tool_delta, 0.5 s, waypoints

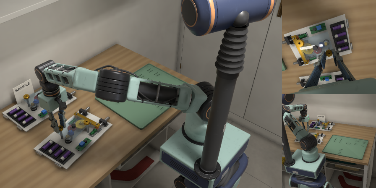R -340 979 964, 0 100 0, -57 0 -82, 25. Base. Camera 1068, 0 64 77, 100 0 0

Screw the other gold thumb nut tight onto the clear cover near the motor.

R500500500500500500510 B500500500
